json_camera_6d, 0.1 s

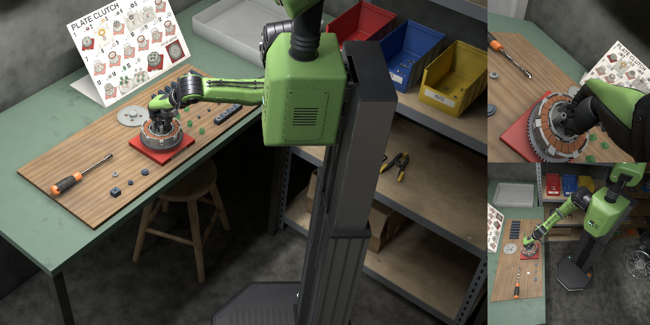R -259 -113 2107, -6 68 73, -84 -42 33, 0, tips 12 37 123, 17 56 125, 6 44 65, -10 42 58. Base. Camera 2317, 4 -73 -69
{"arm": {"position": [-0.259, -0.113, 2.107], "rotation": [-0.535, 0.592, -0.603, -0.843, -0.425, 0.331], "gripper": 0.000, "thumb": [0.012, 0.037, 0.123], "index": [0.017, 0.056, 0.125], "middle": [0.006, 0.044, 0.065], "ring": [-0.010, 0.042, 0.058]}, "base": [0.000, 0.000, 0.000]}

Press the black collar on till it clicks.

{"arm": {"position": [-0.259, -0.111, 2.112], "rotation": [-0.548, 0.587, -0.595, -0.835, -0.420, 0.355], "gripper": 0.000, "thumb": [0.017, 0.055, 0.117], "index": [0.020, 0.036, 0.116], "middle": [0.006, 0.044, 0.065], "ring": [-0.010, 0.042, 0.057]}, "base": [0.000, 0.000, 0.000]}
